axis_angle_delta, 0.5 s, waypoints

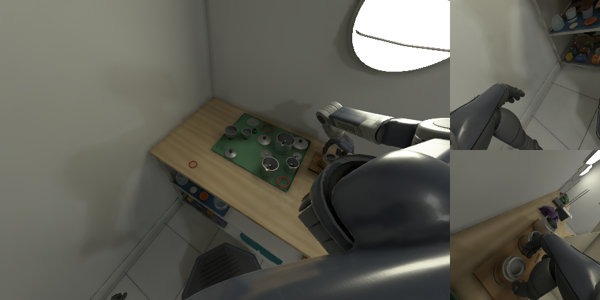R 286 -656 898, -3 3 -100, -68 -73 0, 53, tips 15 12 124, 24 81 125, 6 81 125, -10 41 66, -21 39 59. L 140 363 633, 0 0 -100, -100 -10 0, 96, tips 15 12 123, 21 -106 124, 4 -106 125, -13 -107 122, -28 -104 102. Base. Camera 98 -32 1494, 55 -25 -80, -41 -91 0

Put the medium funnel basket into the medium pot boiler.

right position: 0.8 1.1 -0.2; rotation: -0.62 -0.78 0.00 2.3; gripper: 5.3; thumb: 0.0 0.0 0.0; index: 0.0 0.0 0.0; middle: 0.0 0.0 0.0; ring: 0.0 0.0 0.0; little: 0.0 0.0 0.0
left position: 0.0 0.0 0.0; rotation: -0.98 0.20 0.06 0.1
base: 0.0 0.0 0.0
